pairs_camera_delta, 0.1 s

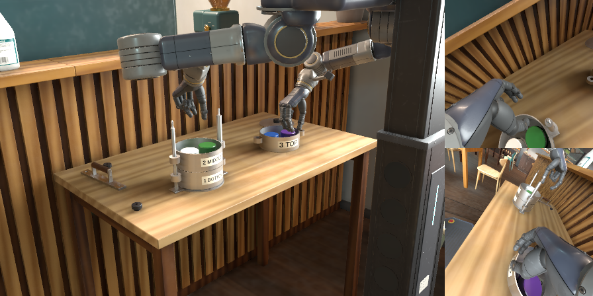R 249 -71 1606, 7 98 18, -88 15 -46, 20, tips 15 30 124, 24 64 126, 6 64 125, -10 40 66, -22 39 60. L -75 -104 1417, 21 87 45, 62 24 -75, 44, tips 15 -17 124, 23 -77 126, 6 -76 125, -10 -40 66, -21 -39 60. Base. Camera 579, -2 -94 -34

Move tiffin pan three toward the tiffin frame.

R: position x=+15 y=-3 z=+9 rotation rx=-1.8 ry=+15.4 rz=+3.3 grip=-1 thumb thumb_x=+1 thumb_y=-1 thumb_z=+0 middle middle_x=+0 middle_y=+0 middle_z=+0 ring ring_x=+0 ring_y=+0 ring_z=+0 little little_x=+0 little_y=+0 little_z=-1 | L: position x=+33 y=+4 z=+52 rotation rx=+2.3 ry=+1.7 rz=-1.8 grip=-1 thumb thumb_x=+0 thumb_y=+0 thumb_z=+0 middle middle_x=+0 middle_y=+0 middle_z=+0 little little_x=+0 little_y=+0 little_z=-1 | base forward=+0 left=+0 turn_left=+0.0
